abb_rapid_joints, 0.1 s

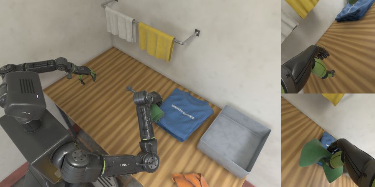R joints 56 32 -39 106 36 -95 41, 559 -174 1022, 6 2 -100, 100 1 6, 18, tips 16 33 123, 21 66 125, 4 66 125, -13 63 122, -27 63 109. L joints 48 79 -49 120 72 -52 17, 455 298 974, 8 -5 -100, -91 41 -9, 56, tips 15 -11 124, 21 -83 126, 4 -83 125, -12 -83 122, -28 -85 109. Torso joints 433. Base. Camera 11 -575 1924, 48 43 -76, 67 -75 0
T_ROB_R: MoveAbsJ [56.0,32.4,-38.8,105.7,35.8,-95.2,41.1], vmax, fine, tool0;
T_ROB_R: g_MoveTo 18.2;
T_ROB_R: Set_thumb [15.7,32.9,123.3];
T_ROB_R: Set_index [20.8,66.2,125.3];
T_ROB_R: Set_middle [4.2,66.0,125.1];
T_ROB_R: Set_ring [-12.7,63.0,121.9];
T_ROB_R: Set_little [-27.1,62.7,109.5];
T_ROB_L: MoveAbsJ [47.6,78.8,-49.4,119.5,72.1,-51.5,17.0], vmax, fine, tool0;
T_ROB_L: g_MoveTo 56.4;
T_ROB_L: Set_thumb [15.3,-11.2,124.3];
T_ROB_L: Set_index [20.7,-82.8,125.7];
T_ROB_L: Set_middle [4.1,-82.5,125.2];
T_ROB_L: Set_ring [-12.4,-83.2,121.8];
T_ROB_L: Set_little [-27.6,-84.5,109.2];
Set_torso [432.9];
Set_base [0.0,0.0,0.0];

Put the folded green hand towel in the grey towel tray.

T_ROB_R: MoveAbsJ [55.3,36.6,-37.0,105.4,38.2,-92.5,38.9], vmax, fine, tool0;
T_ROB_R: g_MoveTo 3.7;
T_ROB_R: Set_thumb [16.9,46.5,119.2];
T_ROB_R: Set_index [20.6,57.2,122.8];
T_ROB_R: Set_middle [4.2,62.1,124.1];
T_ROB_R: Set_ring [-12.5,61.1,121.2];
T_ROB_R: Set_little [-27.5,63.1,109.5];
T_ROB_L: MoveAbsJ [47.7,78.7,-49.3,119.5,72.2,-51.7,17.0], vmax, fine, tool0;
T_ROB_L: Set_thumb [15.4,-10.9,124.3];
T_ROB_L: Set_index [20.8,-83.3,125.7];
T_ROB_L: Set_middle [4.0,-82.3,125.2];
T_ROB_L: Set_ring [-12.4,-83.4,121.8];
T_ROB_L: Set_little [-27.7,-85.4,109.2];
Set_base [0.0,0.1,0.0];
